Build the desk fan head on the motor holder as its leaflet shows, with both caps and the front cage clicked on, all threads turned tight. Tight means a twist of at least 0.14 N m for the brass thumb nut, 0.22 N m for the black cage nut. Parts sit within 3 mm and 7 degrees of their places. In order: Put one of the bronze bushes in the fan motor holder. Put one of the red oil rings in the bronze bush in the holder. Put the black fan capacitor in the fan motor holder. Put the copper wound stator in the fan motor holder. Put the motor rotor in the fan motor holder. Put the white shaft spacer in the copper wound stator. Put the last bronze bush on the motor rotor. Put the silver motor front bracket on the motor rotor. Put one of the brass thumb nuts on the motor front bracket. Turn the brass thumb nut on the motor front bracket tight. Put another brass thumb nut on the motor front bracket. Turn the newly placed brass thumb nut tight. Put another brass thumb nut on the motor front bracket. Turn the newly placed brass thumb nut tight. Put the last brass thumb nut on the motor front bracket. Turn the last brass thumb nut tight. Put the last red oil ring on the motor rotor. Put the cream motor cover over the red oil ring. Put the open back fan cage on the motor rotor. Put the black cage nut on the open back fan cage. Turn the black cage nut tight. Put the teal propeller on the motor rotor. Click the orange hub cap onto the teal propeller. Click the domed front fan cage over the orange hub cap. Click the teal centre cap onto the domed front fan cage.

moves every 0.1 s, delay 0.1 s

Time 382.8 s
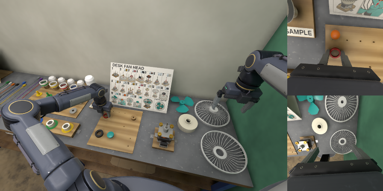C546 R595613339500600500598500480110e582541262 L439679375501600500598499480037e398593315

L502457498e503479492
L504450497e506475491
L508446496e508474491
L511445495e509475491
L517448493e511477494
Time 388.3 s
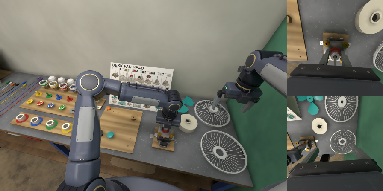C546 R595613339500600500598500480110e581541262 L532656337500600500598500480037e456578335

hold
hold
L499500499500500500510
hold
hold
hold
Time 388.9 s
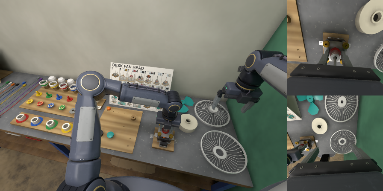C546 R595613339500600500598500480110e581541262 L532657337500600500598500480046e456578336

hold
hold
L499485499e498497499
L499470499e496491495
L499459499e496485491
L499456500e497484490
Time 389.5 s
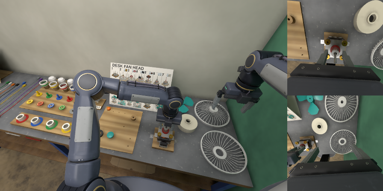C546 R595614339500600500598500480110e581541262 L532650337500600500598500480047e455576335

L496461500e495485490
R498501500500500500460 L489468500500500500513e489487490
R492507506500500500460 L472478501e475489489
R484515514500500500460 L456485502e460489485
R476525521500500500460 L446491503e452489480
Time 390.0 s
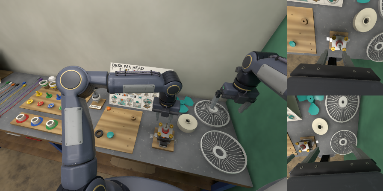C546 R593616341500600500598500480100e581541264 L524633338500600500598500480047e448569329

R471532525500500500463 L442494503e450490475
R471537525 L441496503e451491471
R473539524 L442498502e455492468
R476542522 L442499502e458493464
R478544520 L442499502e462494461
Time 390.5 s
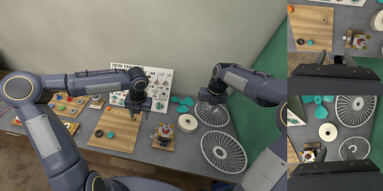C546 R579634353500600499598500480056e576546279 L495630339501600500598499480060e423563314

R482547516 L441501503e467494459
R486548512 L442503503e472496460
R492543506 L444507503e475499464
R497536503 L444511502e477503467
R499523500 L447518502e479507473
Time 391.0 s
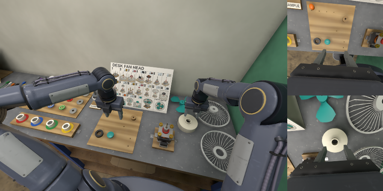C546 R572659360500600499598500480056e572555295 L464633341501600500598499480060e406561292

R500512499 L450524502e480511480
R500505499 L455533502e480515488
L463540501e482519496
L472547500e483523503
L480550500e484525509
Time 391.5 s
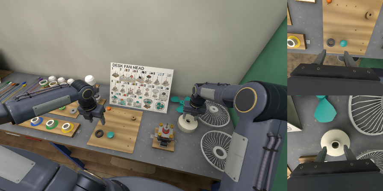C546 R572664361500600500598500480056e572557298 L440650342501600499598499480060e395567283

L489546500e488524514
R501499499 L495539500e491522514
L499527499e494515511
L501514499e497508507
L501505498e499503503
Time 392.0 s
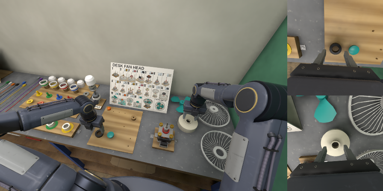C546 R572664361500600500598500480056e572558298 L436671342501600499598499480060e389579288

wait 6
L501499499
hold
hold
hold
R501509499
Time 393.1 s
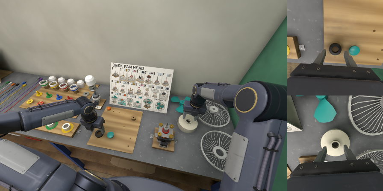C546 R572664361500600500598500480056e572557298 L436671342500600500598500480060e389580289

R501518499500501500500
R501519498
R501512499
R501506498
R500501499
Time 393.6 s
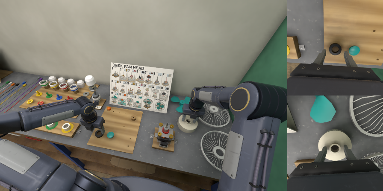C546 R572671361500600499598500479056e572560301 L436671342500600500598500480060e389580289

hold
R500499499500500500460
R501500499500500500460
R501500499500500500460
hold
R500499499500500500460
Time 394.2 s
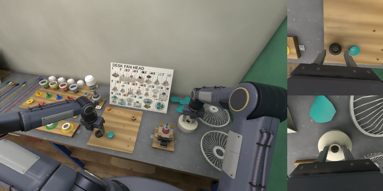C546 R572671361500600499598500479042e572561302 L436671342500600500598500480060e389580289

R500499499500500500463
hold
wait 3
R501486499
R501472499
R500459498
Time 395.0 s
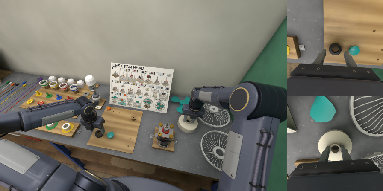C546 R572669360500600499598500479037e572560301 L436671342500600500598500480060e389580289

R499452498
R497447498
R495448496500500500500
R492448494
R489450492
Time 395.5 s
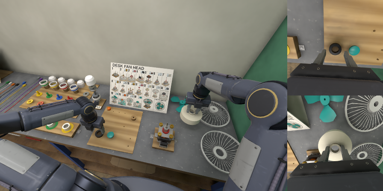C546 R571644360500600500598500479037e572551290 L436671342500600500598500480060e389580289

R481455488
R474464483
R466480478
R459492475
R457498474
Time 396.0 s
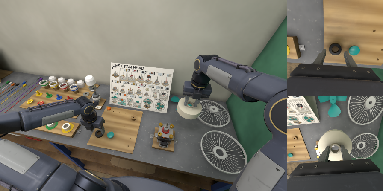C546 R559624353500600500598500479037e569544278 L436671342500600500598500480060e389580289

R456499473
R458501474
R462504476
R474509483
R487515491
